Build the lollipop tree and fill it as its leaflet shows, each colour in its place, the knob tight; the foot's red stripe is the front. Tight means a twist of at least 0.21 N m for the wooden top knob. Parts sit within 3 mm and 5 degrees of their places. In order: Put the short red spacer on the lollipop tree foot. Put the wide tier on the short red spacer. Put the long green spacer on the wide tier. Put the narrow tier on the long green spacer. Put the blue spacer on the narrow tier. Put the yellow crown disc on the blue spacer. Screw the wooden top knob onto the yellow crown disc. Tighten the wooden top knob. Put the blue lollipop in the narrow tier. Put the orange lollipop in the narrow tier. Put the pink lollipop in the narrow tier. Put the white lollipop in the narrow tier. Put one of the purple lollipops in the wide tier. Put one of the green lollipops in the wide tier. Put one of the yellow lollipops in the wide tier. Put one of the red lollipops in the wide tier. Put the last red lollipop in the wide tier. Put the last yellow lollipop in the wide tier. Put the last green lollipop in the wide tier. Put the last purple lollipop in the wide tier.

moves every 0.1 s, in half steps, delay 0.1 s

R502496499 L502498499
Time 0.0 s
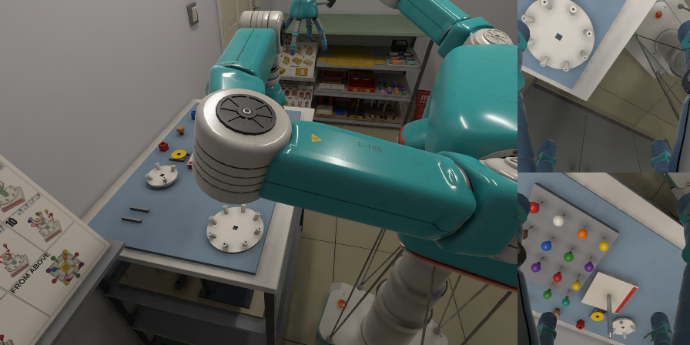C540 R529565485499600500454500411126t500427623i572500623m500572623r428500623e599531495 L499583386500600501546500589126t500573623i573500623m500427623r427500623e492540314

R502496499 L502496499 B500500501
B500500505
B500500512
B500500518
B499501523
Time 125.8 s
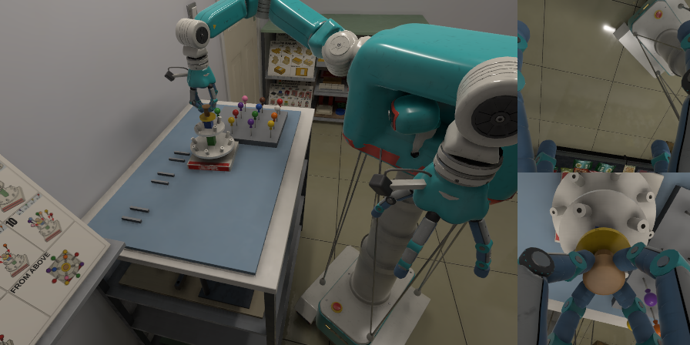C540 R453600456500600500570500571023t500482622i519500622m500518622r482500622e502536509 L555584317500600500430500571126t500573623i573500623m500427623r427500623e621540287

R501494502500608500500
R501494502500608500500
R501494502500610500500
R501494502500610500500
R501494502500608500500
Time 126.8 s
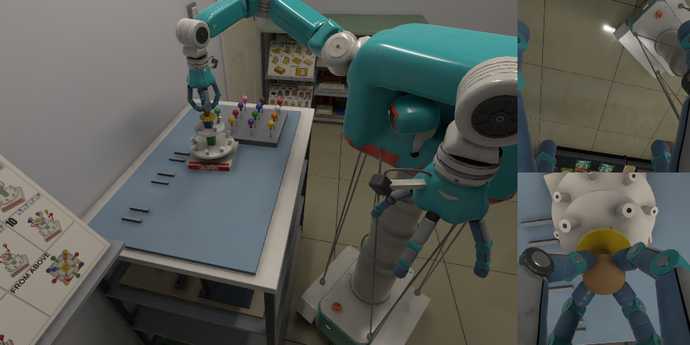C540 R453600456500600499530499405023t500482622i519500622m500518622r482500622e502536509 L555584317500600500430500571126t500573623i573500623m500427623r427500623e621540287

R502494501500600500500
R502494501500562500500
R500494500500522500500
hold
R502494501500500500500
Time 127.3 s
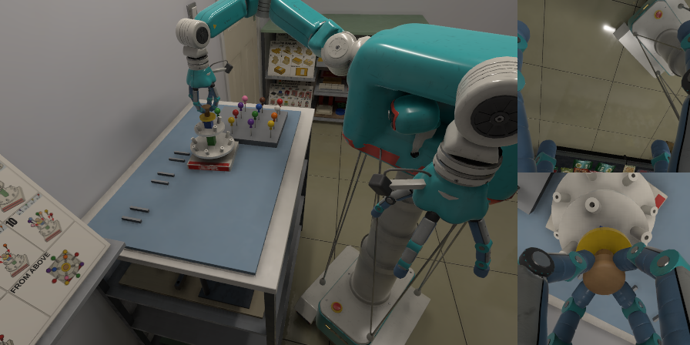C540 R453601457500600499462499407023t500482622i519500622m500518622r482500622e502536509 L555584317500600500430500571126t500573623i573500623m500427623r427500623e621540287

Rt500522486i468500478m500468478r532500478
Rt500508497i488500495m500488495r512500495
Rt500499500i501500500m500501500r499500500
Rt500498500i502500500m500502500r498500500
Rt500497499i503500499m500502499r498500499
Rt500497499i503500499m500503499r497500499
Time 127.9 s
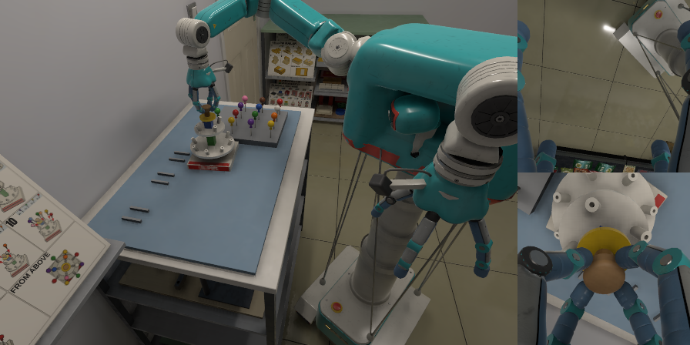C540 R453600457500600499462499407029t500479622i521500623m500521623r479500623e502535509 L555584317500600500430500571126t500573623i573500623m500427623r427500623e621540287

R500496500t500494500i506500500m500507500r492500500
Rt500495501r493500501
Rt500496501i504500501
R502496501t500498501m500502501
hold
hold
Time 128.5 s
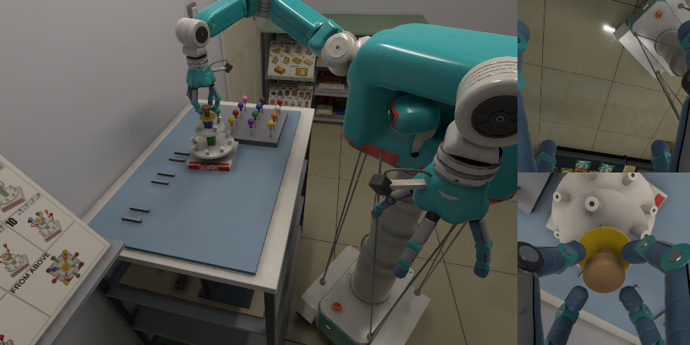C540 R453600456500600500462500407042t500473623i527500623m500528623r472500623e502536509 L555584317500600500430500571126t500573623i573500623m500427623r427500623e621540287

R501498502500494500500i501500500
R500498500500456500500
R500498500500414500500
R502496501500396500500
R502496501500392500500
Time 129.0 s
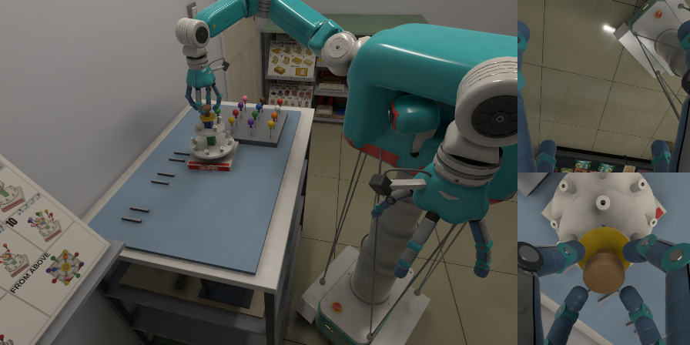C540 R453600456500600500495500400043t500472623i528500623m500528623r472500623e502536509 L555584317500600500430500571126t500573623i573500623m500427623r427500623e621540287

R501496502500390500500
R500496500500392500500
R502496499500394500500
R502498501500392500500
R501496502500392500500
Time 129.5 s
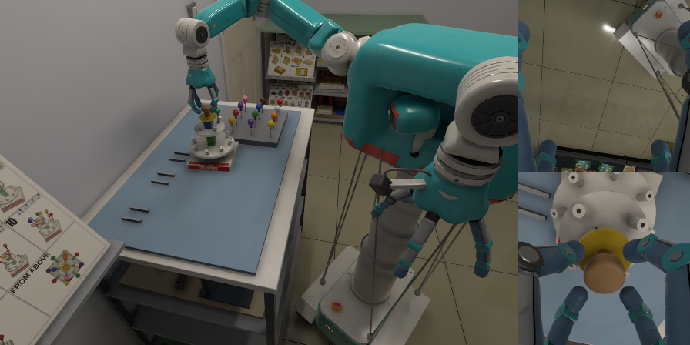C540 R453600456500600500583500444043t500472623i528500623m500528623r472500623e502536509 L555584317500600500430500571126t500573623i573500623m500427623r427500623e621540287

R501496502498392501500
R500496500498392501500
R502498501500392500500
R502496501500392500500
R501496502500392500500
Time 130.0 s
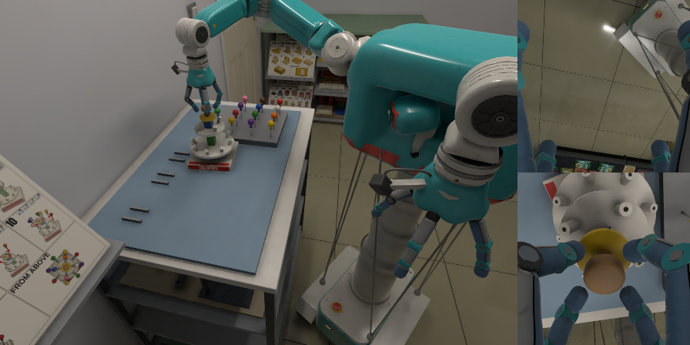C540 R453600456500600499591500542043t500472623i528500623m500528623r472500623e502536509 L555584317500600500430500571126t500573623i573500623m500427623r427500623e621540287

R500496500500392500500
R502496499500392500500
R502496501500392500500
R501496502498392501500
R501498502498392501500
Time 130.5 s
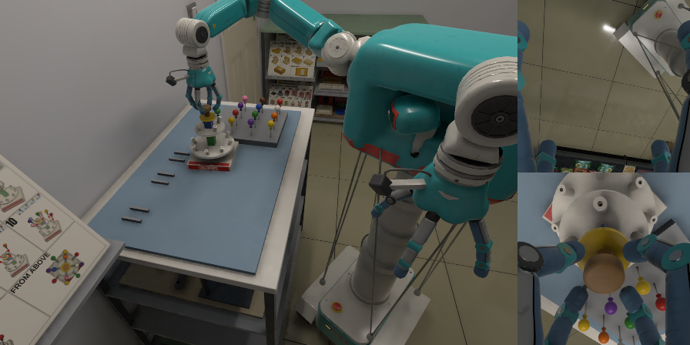C540 R453600456500600500511500599043t500472623i528500623m500528623r472500623e502536509 L555584317500600500430500571126t500573623i573500623m500427623r427500623e621540287

R501498502500392500500
R502496501500392500500
R500496500500392500500
R500496500500392500500
R501496502500392500500
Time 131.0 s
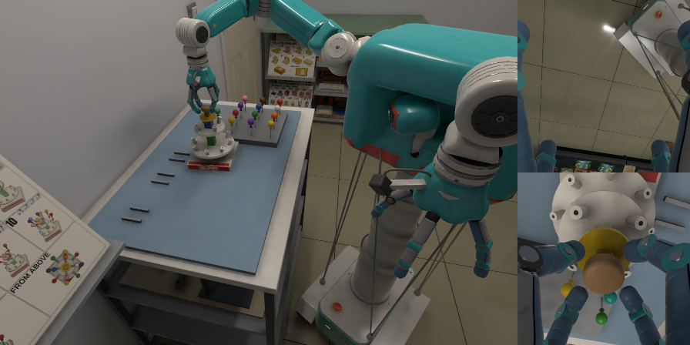C540 R453600457500600500421500561043t500472623i528500623m500528623r472500623e502536509 L555584317500600500430500571126t500573623i573500623m500427623r427500623e621540287

R502496501500392500500
R502498501500392500500
R500496500500392500500
R500496500500400500500
R502496501500438500500
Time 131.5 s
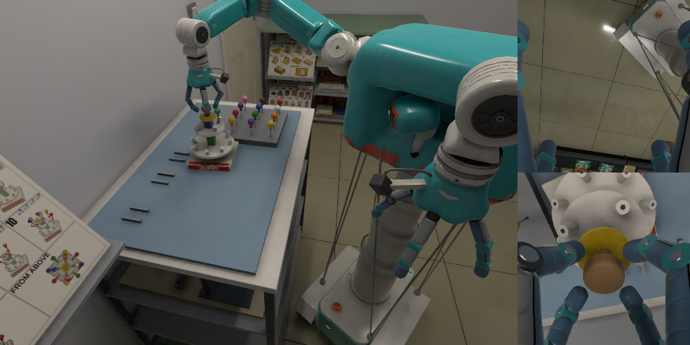C540 R453600457500600500407500464043t500472623i528500623m500528623r472500623e502536509 L555584317500600500430500571126t500573623i573500623m500427623r427500623e621540287

R502498501500478500500
hold
hold
Rt500504500i497500500m500495500r504500500
Rt500511500i489500500m500488500r512500500
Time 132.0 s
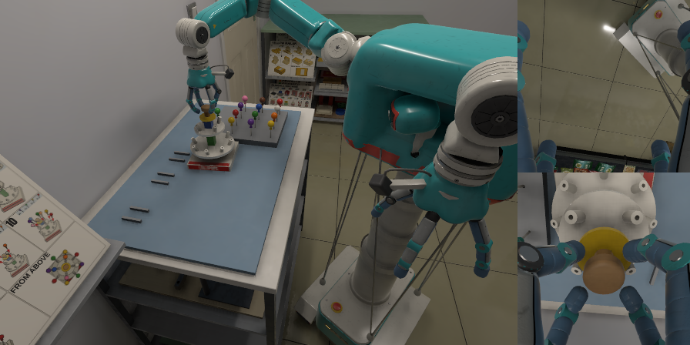C540 R453600457500600500421500439043t500472623i528500623m500528623r472500623e502536509 L555584317500600500430500571126t500573623i573500623m500427623r427500623e621540287

Ri489500500r511500500
R501498502500508500500t500504498i494500498m500493497r507500497
R501498502500546500500t500514493i481500490m500479488r520500489
R500498500500586500500t500524484i467500477m500466475r533500476
R500496500500604500500t500523486i469500479m500468478r531500479
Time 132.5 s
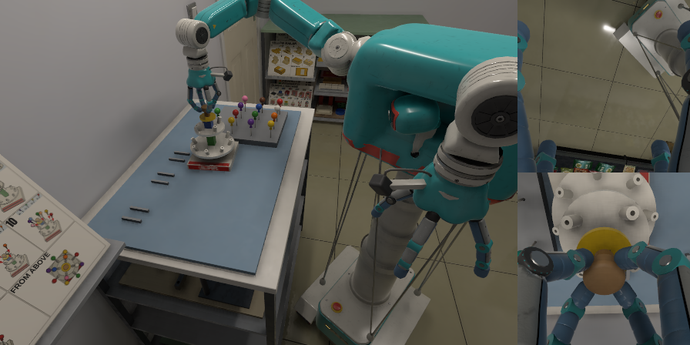C540 R453601457500600500408500460025t500481622i520500622m500519622r481500622e502536509 L555584317500600500430500571126t500573623i573500623m500427623r427500623e621540287

R500496500498608501500t500521488i472500482m500471481r528500482
R500494500500608500500
R500494500500608500500t500522487i471500481m500469479r530500480
R500496500501608502500t500521487m500470480r529500481
R500494500501608502500t500523486i469500479m500467477r532500478
